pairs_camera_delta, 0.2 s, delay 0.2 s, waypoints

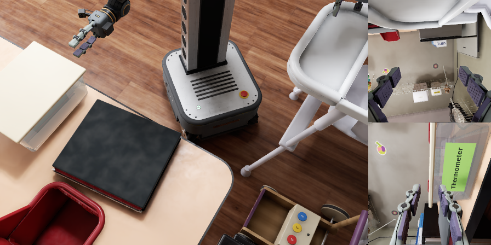R -353 -248 1117, -53 75 -40, 0 47 88, 36. L 524 -317 1042, -43 86 -28, 89 36 -28, 106. Camera 994, 0 -47 -88

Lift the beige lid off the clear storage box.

R: position x=-18 y=+30 z=-12 rotation rx=+0.0 ry=-0.3 rz=-0.4 | L: position x=-1 y=+0 z=+0
